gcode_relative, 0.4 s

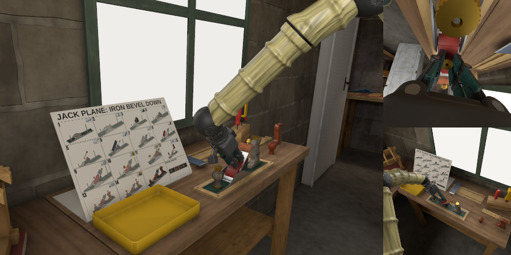R 780 -264 77, -35 -62 -70, 78 -61 15, 19. Base. Camera 773 658 426, 17 -95 -26, -98 -18 3

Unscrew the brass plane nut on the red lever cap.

G91 G1 X0.7 Y0.4 Z-0.1 A25.7 B21.7 C39.0 S9.3
